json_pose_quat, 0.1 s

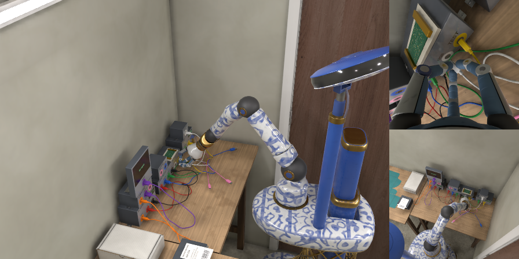R 625 -202 883, 67 3 -75, -75 -1 -67, 9, tips 0 -11 145, 13 5 146, -13 5 146. Base. Camera 140 1453 2189, 20 -82 -54, -98 -21 -4
{"arm": {"position": [0.625, -0.202, 0.883], "rotation": [0.262, -0.668, 0.653, -0.243], "gripper": 0.009, "thumb": [0.000, -0.011, 0.145], "index": [0.013, 0.005, 0.146], "middle": [-0.013, 0.005, 0.146]}, "base": [0.000, 0.000, 0.000]}

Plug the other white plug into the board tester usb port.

{"arm": {"position": [0.625, -0.212, 0.891], "rotation": [0.263, -0.647, 0.669, -0.254], "gripper": 0.000, "index": [0.008, 0.004, 0.144], "middle": [-0.007, 0.004, 0.144]}}
